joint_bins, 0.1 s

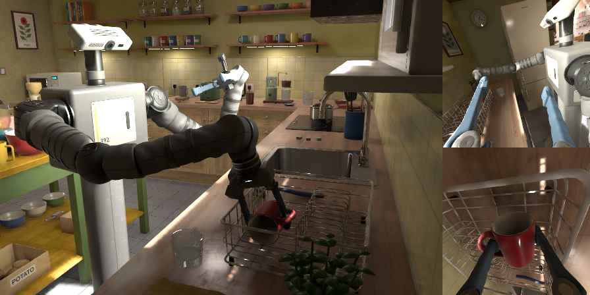R joints 78 13 -59 54 -142 104 77, 732 -72 86, 19 29 -94, -94 -21 -26, 75. L joints 24 42 45 122 -80 121 -79, 278 310 379, 10 -99 -7, -91 -6 -41, 124. Camera 1104 -815 492, -55 80 -25, 83 56 -1

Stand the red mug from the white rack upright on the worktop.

135 127 127 125 130 133 126 135 128 128 128 128 128 128 128 255
